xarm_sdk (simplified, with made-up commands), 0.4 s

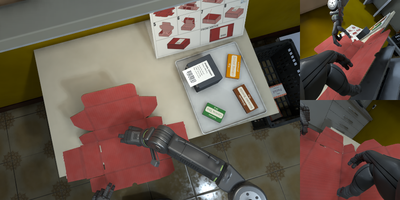R 591 -47 111, 0 2 -100, 37 93 2, 60, tips 13 3 105, 20 75 105, 5 76 105, -8 33 55, -18 33 50. L 416 89 30, 43 -28 -86, -72 47 -51, 48, tips 13 -9 104, 20 -69 106, 5 -70 106, -8 -34 56, -17 -33 50. Base. Camera 538 -101 1052, 20 -4 -98, -21 -98 0
right.set_servo_cartesian([591.2, -47.0, 111.2, 178.7, -0.2, 158.3])
right.set_gripper_position(631)
right.move_thumb(12.7, 3.1, 104.5)
right.move_index(19.9, 75.4, 105.5)
right.move_middle(5.1, 75.7, 105.1)
right.move_ring(-8.4, 33.5, 55.3)
right.move_little(-18.1, 32.9, 50.1)
left.set_servo_cartesian([416.3, 89.3, 30.5, -149.5, 0.0, -123.0])
left.set_gripper_position(502)
left.move_thumb(12.8, -9.4, 104.2)
left.move_index(19.6, -69.2, 105.5)
left.move_middle(5.3, -69.9, 105.7)
left.move_ring(-8.4, -34.0, 55.8)
left.move_little(-17.4, -32.6, 50.0)
base.move(0.0, 0.0, 0.0)

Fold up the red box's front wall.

right.set_servo_cartesian([594.6, -50.5, 35.8, 179.6, -0.3, 175.4])
right.set_gripper_position(629)
right.move_thumb(12.7, 3.0, 104.1)
right.move_index(19.8, 75.6, 105.8)
right.move_middle(5.0, 75.2, 105.0)
right.move_ring(-8.4, 34.3, 56.0)
right.move_little(-17.9, 32.9, 50.0)
left.set_servo_cartesian([433.6, 59.6, 9.5, -143.0, -0.1, -124.2])
left.set_gripper_position(499)
left.move_thumb(12.9, -9.4, 105.1)
left.move_index(19.7, -68.6, 105.6)
left.move_ring(-8.5, -34.0, 55.9)
left.move_little(-17.9, -32.6, 49.9)
base.move(0.1, 0.1, 0.0)
